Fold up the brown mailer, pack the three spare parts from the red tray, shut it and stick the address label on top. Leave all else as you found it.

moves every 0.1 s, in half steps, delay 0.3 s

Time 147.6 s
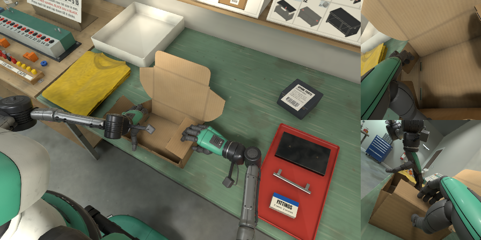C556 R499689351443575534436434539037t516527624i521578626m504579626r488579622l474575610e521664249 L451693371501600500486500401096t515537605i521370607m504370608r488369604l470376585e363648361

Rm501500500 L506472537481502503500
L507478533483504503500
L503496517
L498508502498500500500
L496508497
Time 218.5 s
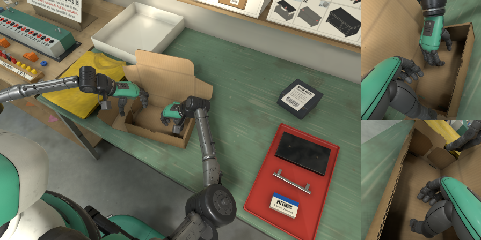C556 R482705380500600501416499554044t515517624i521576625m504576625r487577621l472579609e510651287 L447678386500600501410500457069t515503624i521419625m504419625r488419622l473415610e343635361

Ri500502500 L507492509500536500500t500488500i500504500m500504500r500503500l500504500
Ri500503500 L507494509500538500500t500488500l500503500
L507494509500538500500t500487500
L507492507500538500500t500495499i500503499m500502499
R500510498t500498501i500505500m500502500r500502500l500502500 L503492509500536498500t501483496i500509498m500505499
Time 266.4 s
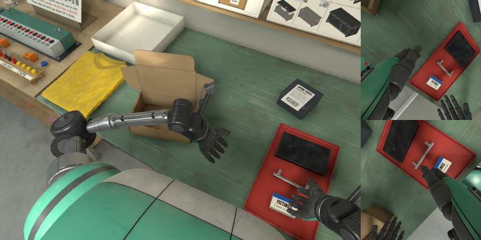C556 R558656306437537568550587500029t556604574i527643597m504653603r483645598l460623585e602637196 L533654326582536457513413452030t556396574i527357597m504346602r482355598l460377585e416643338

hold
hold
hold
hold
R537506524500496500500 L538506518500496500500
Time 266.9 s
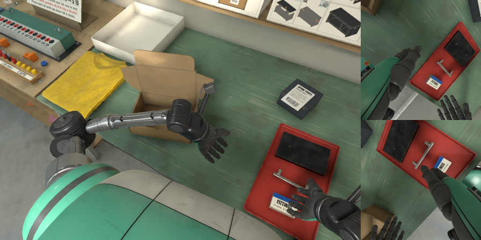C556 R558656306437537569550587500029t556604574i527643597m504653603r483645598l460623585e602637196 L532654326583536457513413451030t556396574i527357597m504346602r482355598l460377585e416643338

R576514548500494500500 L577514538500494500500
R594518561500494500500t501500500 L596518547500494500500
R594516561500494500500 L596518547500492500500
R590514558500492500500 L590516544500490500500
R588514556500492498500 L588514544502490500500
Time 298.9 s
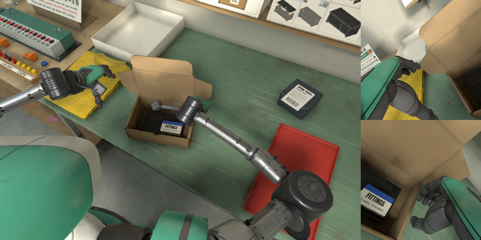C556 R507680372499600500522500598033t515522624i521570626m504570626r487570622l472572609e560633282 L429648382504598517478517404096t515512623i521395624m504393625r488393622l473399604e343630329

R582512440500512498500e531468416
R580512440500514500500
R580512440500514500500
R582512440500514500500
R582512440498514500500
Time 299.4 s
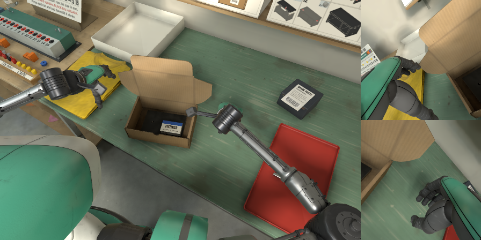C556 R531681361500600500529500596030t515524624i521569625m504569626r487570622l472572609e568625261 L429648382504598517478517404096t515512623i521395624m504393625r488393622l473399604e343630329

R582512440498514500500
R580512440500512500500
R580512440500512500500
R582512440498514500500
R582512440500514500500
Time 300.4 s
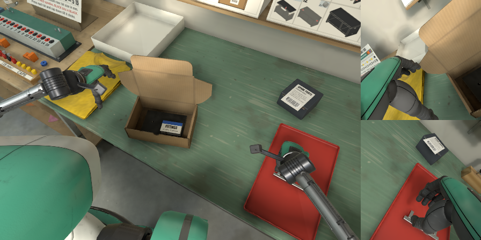C556 R573688329500600500551500586030t515524624i521569625m504569626r487570622l472572609e566607229 L429648382504598517478517404096t515512623i521395624m504393625r488393622l473399604e343630329

hold
hold
R508518487
R516536476500502500500
R513540480
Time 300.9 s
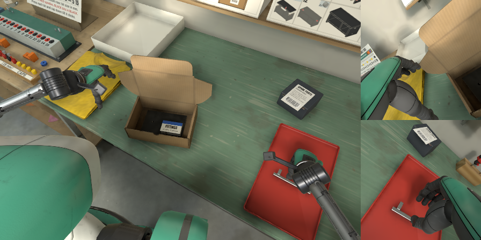C556 R579688325500600500554500584030t515524624i521569625m504569626r487570622l472572609e565606225 L429648382504598517478517404096t515512623i521395624m504393625r488393622l473399604e343630329

R508536489
R503534494
R500532498
R500528500
R500524500
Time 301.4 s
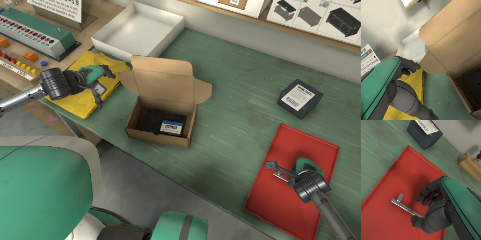C556 R582697320500600500555500584030t515524624i521569625m504569626r487570622l472572609e566607226 L429648382504598517478518404096t515512623i521395624m504393625r488393622l473399604e343630329

R500518500
R500516500
hold
hold
Rt500505500i500495500m500495500r500495500l500495500
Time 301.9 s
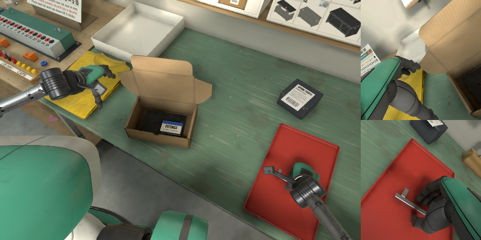C556 R582704320500600500555500584030t515524624i521569625m504569626r487570622l472572609e567609229 L429648382504598517478518404096t515512623i521395624m504393625r488393622l473399604e343630329

hold
Rt500506500i500495500m500494500r500494500l500495500
R500504500t500506500i500495500m500494500r500494500l500495500
Rt500506500i500495500m500494500r500494500l500494500
Rt500507500i500495500m500494500r500494500l500494500
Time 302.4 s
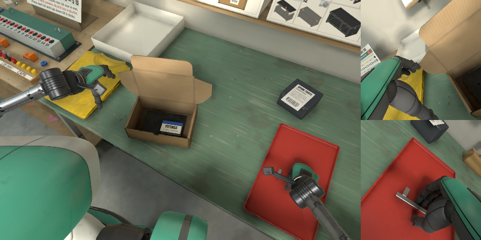C556 R582704320500600500555500584022t515527625i521564625m504564626r487565622l472567609e567609229 L429648382504598517478518404096t515512623i521395624m504393625r488393622l473399604e343630329

Rt501508499i500495500m500494499r500494500l500494500
Rt501509499i500495500m500494500r500494500l500494500
Rt501509499i500495500m500494500r500494500l500494500
Rt500502499i500494500m500499500r500495500l500495500
Rt501507498i500497499m500498499r500495500l501495500
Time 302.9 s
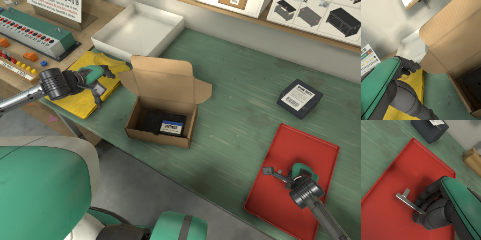C556 R582704320500600500555500584009t515532625i521557626m504555625r487556622l472558610e567609229 L429648382504598517478518404096t515512623i521395624m504393625r488393622l473399604e343630329

Rt501515495i499494497m500497498
Rt502523492i499492495m500495497r501497499
Rt502524491i499490495m500495497r501497498
Ri499489496r501496498
Rt501522492r500497499
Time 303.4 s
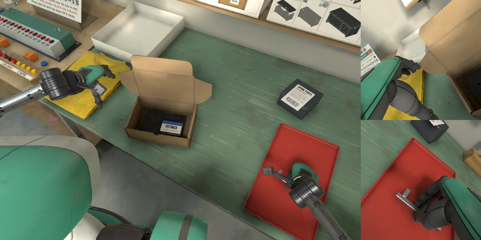C556 R582705320500600500554500584005t515534625i521555625m504553625r487551622l473551610e567609229 L429648382504598517478518404096t515512623i521395624m504393625r488393622l473399604e343630329

Ri500488495r500498499
Ri500488495
hold
R502496500
R500486500
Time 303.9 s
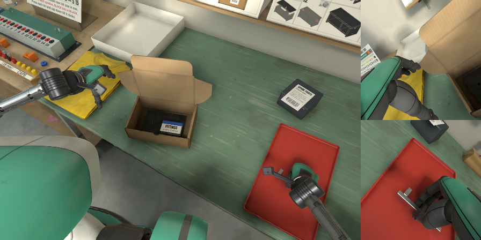C556 R582705320500600501555500584005t515535624i521556625m504553625r487551622l473551610e567609229 L429648382504598517478518404096t515512623i521395624m504393625r488393622l473399604e343630329

R500470500
R500452498
R500456498
R500478500
hold
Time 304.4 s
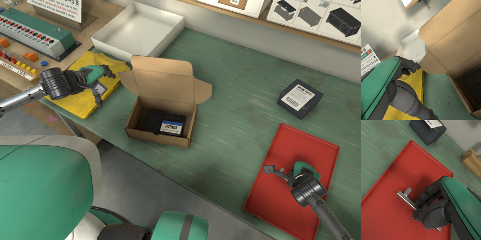C556 R582699320500600500555500584005t515535624i521556625m504553625r487551622l473551610e566607227 L429648382504598517478517404096t515512623i521395624m504393625r488393622l473399604e343630329

hold
Rt500521492r501496498
hold
R493494503
R467476519
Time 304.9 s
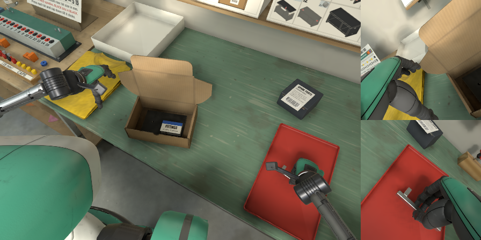C556 R582696320500600500555500584005t515535624i521556625m504553625r487551622l473551610e565606226 L429648382504598517478517404096t515512623i521395624m504393625r488393622l473399604e343630329

R440456537
R424446545
R422446547
R421462553498494500500
R420480558498486500500
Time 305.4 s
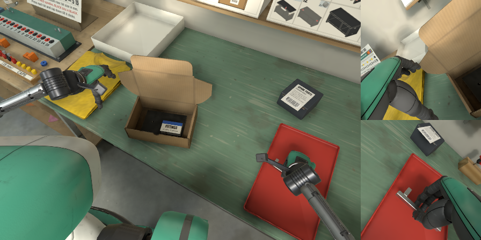C556 R571688327500600501555500584005t515535624i521556625m504553625r488550622l473551610e566607228 L429648382504598517478518404096t515512623i521395624m504393625r488393622l473399604e343630329

R420488562500484500500
R419490564502482500500
R419490566500482500500
R419492564500482500500
R419492564502482500500t499521493r500497499e493534582
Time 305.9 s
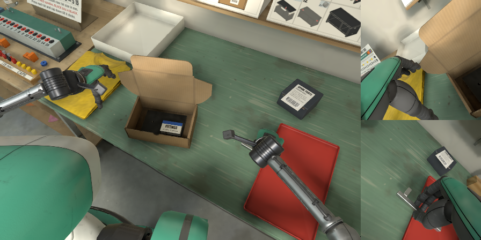C556 R549682343500600500545500589005t515535624i521556625m504553625r488550622l473551610e570617243 L429648382504598517478518404096t515512623i521395624m504393625r488393622l473399604e343630329

R419492564502482500500
R419490564500482500500
R418492562500484500500
R416492560502486500500
R413496553502490500500
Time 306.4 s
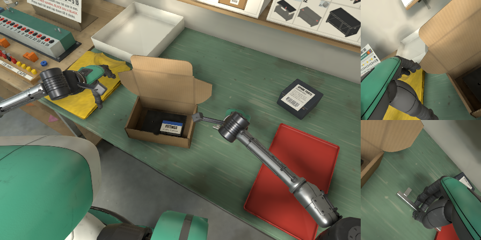C556 R530680359500600500531500595005t515535625i521556625m504553625r487551622l473551610e568625261 L429648382504598517478518404096t515512623i521395624m504393625r488393622l473399604e343630329

R408500544500494500500t499521492r501496498e457518580
R405502538e452514578
R403502538e446516575
R403502538e438516571
R403502538502500500500e433514569
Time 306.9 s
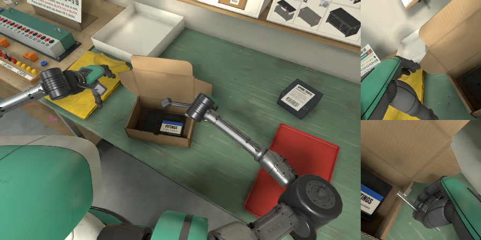C556 R503680375500600499521501598005t515535625i521556625m504553625r487550622l473551610e556633288 L429648382504598517478518404096t515512623i521395624m504393625r488393622l473399604e343630329

R403504536e430510562
R408510532e429512556
R416516534e430510548
R431534528
R448548522
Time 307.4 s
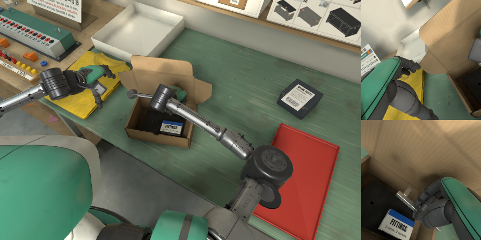C556 R477681386500600500521500598005t515535625i521556625m504553625r487550622l473551610e538637307 L429648382504598517478518404096t515512623i521395624m504393625r488393622l473399604e343630329

R472556512
R491556503
R500548498
R502538498
R500528498
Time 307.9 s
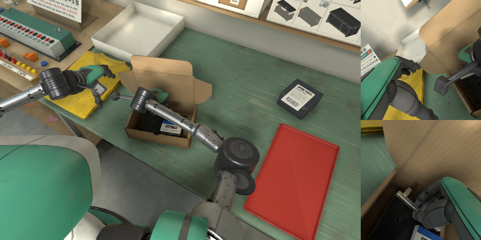C556 R465692391500600500521500598005t515535625i521556625m504553625r487550622l473551610e526641312 L429648382504598517478518404096t515512623i521395624m504393625r488393622l473399604e343630329

R500522498t498516495i499490497m501496499r501497499
Rt499505499i500497499m500499500r500499500
R500502500t500499500i500501500m500501500r500501500l500501500
Rt500499500l500502500
Rt500499500i500502500m500502500r500502499l500503500
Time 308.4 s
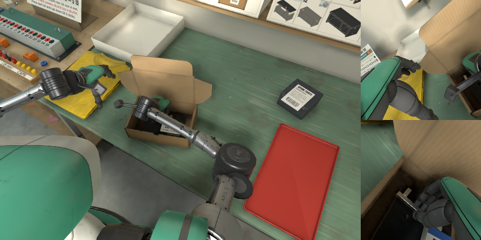C556 R465701390500600500521500598006t515534625i521556626m504554626r487551622l473551610e525645310 L429648382504598517478517404096t515512623i521395624m504393625r488393622l473399604e343630329

Rt500498500i500502500m500503500r500503500l500503500
Rt500495500i500506500m500507500r500507500l500506500
Rt500494499i500507500m500509500r500511500l499512500
Rt500497499r500511500l500508500
Rl500507500
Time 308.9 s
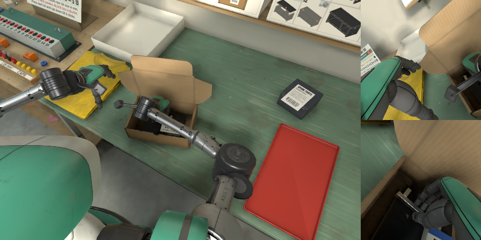C556 R465701391500600500521500598013t515531625i521559626m504558625r487555622l473555609e525645310 L429648382504598517478517404096t515512623i521395624m504393625r488393622l473399604e343630329

Rl500505500
hold
hold
hold
R500476500e505484505
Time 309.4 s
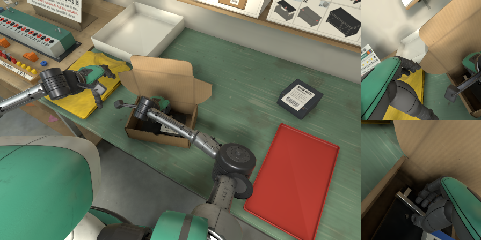C556 R465701391500600500521500598022t515528624i521565626m504565626r487566622l472567610e525645310 L429648382504598517478517404096t515512623i521395624m504393625r488393622l473399604e343630329

R502450498
R511436494
R524432490
R535428483
R542424478502500500500
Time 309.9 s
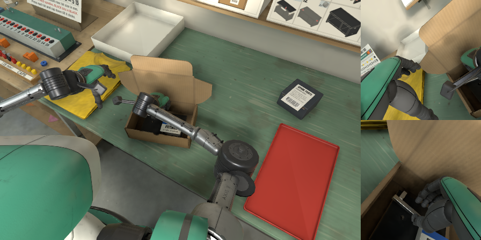C556 R466692390500600500521500598022t515528624i521565626m504565626r487566622l472568610e528642311 L429648382504598517478517404096t515512623i521395624m504393625r488393622l473399604e343630329

R546426477504500499500e547466481
R546426475504500499500
R546424475504500499500
R546426475506500499500
R548426475507500497500
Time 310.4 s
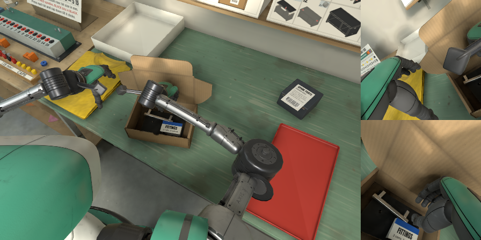C556 R476674385500600503521497598022t515528624i521565626m504565626r487566622l472568610e537636308 L429648382504598517478518404096t515512623i521395624m504393625r488393622l473399604e343630329

R544430476505500497500
R527458484
R509486495500500500500
hold
hold
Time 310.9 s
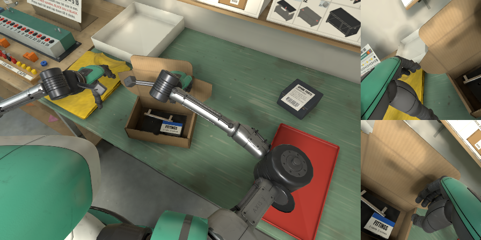C556 R488655378502600509521491597022t515528624i521565626m504565626r487566622l472568610e549628300 L429648382504598517478518404096t515512623i521395624m504393625r488393622l473399604e343630328

hold
hold
B496500500
B486500500
B478500500
B479500500
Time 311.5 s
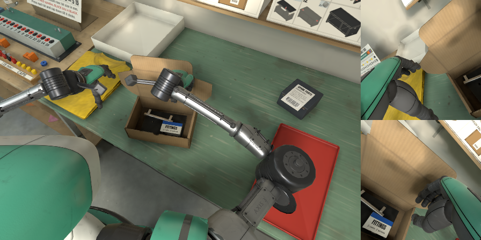C556 R488655379502600508521491597022t515528624i521565626m504565626r487566622l472568610e549628300 L429648382504598517478517404096t515512623i521395624m504393625r488393622l473399604e343630329

hold
R501502504
hold
hold
hold
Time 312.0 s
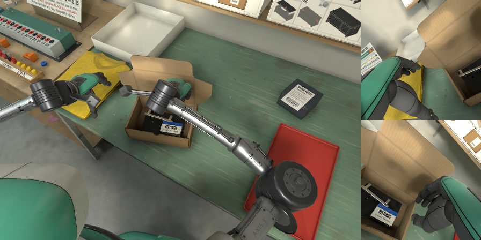C556 R486653369502600510521490597022t515528624i521565626m504565626r487566622l472568610e547628292 L427647372504598518478519404096t515512623i521395624m504393625r488393622l473399604e341630321

hold
hold
hold
hold
hold
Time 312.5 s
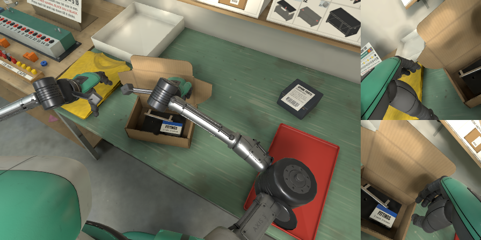C556 R487654370502600509521491597022t515528624i521565626m504565626r487566622l472568610e547628292 L427648374504598517478518404096t515512623i521395624m504393625r488393622l473399604e341630321

R512496530 L510494526499500496500t500497501i500503501m500504500r500504500l499504502
R525490559 L520488554499498492500t500492501i500508501m500510500r500509500l500508504
R546482558 L526488567499498492500t500489501i500512501m500512500r500511500l500512505
R565472540 L526490569499498492500t500488500i500512500m500512500r500511500l500512503
R574462530 L526490567500498490500t500489500i500511500m500512500r500511500l500511501
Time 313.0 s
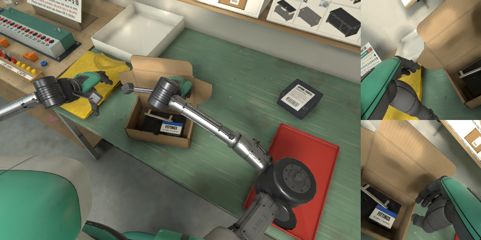C556 R488654373502600508521491597022t515528624i521565626m504565626r487566622l472568610e547628293 L428648377505598517478517404096t515512623i521395624m504394625r488394622l473400605e342630322

R571460525t500498500i500502500m500503500r501502500l500502500 L525486563500498490500t500488500i500511500m500512500r500511500l500511500
R556468531507502507500t500496500i500505500m500506500r501505500l500505500 L525486563500498490500t500486500i500511500m500512500r500511500l500510499
R539480538512502514500t500496500e510496489 L524488566500498490500t500488500i500511500m500512500r500511500l500504500e537492522
R527490545515502519500 L524490568500500490500t500489500i500512500m500512500r500512500l500505500
R518494543517502519500 L523488562499500492500t500491500i500505500m500505500r500511500
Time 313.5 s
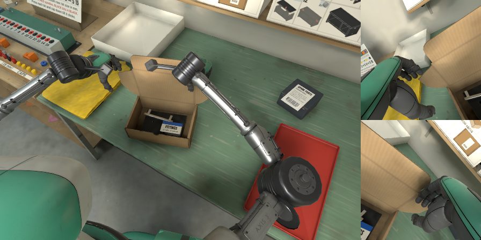C556 R504647385501600508521492597023t515527624i521565626m504565626r487566622l472568610e549624292 L436645395513598515481517403065t515494624i521414626m504413625r488412622l473419609e352631328

R508496528512502514500 L515492537501498494500t500498500i500505500m500505500r500506500
R503496509 L506496511t500497500r500503500
Lt500494499i500506499m500503499
L498498498t500499500i500501500m500501500
Lt500499500
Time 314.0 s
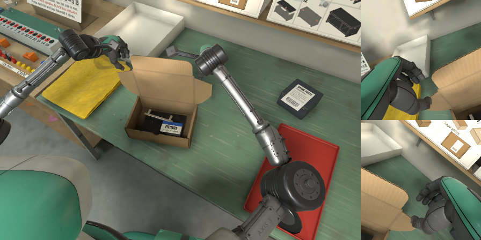C556 R511644396487597520525484595032t515524624i521570626m504571626r488571622l472573610e550625290 L442642411520597513484517403036t515479624i521428626m504428625r488428622l473427609e363629333

Lt500502500
R500502500
hold
hold
R498500498
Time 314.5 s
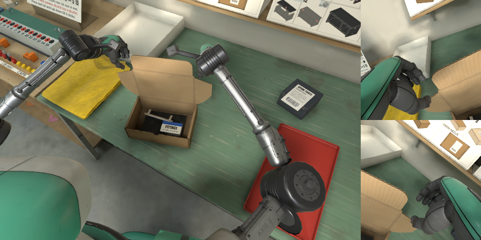C556 R511644396487597520525483595032t515524624i521570626m504571626r488571622l472573610e550626290 L442642411520597514484517403032t515476624i521430626m504429625r488429622l473427609e362630333

hold
R500500500
R500514500t500501500i500498500m500499500r500496500l500496500 L500512500t500496500i500504500m500504500r500504500l500504500
R498538500t501508499i499495499m501497499 L498536498t500494499i500505499m500502499
R498552498502500500500t500503500i500497500m500497500r500497500l500499500 L498552498t500499501i500503500m499502500l500501500
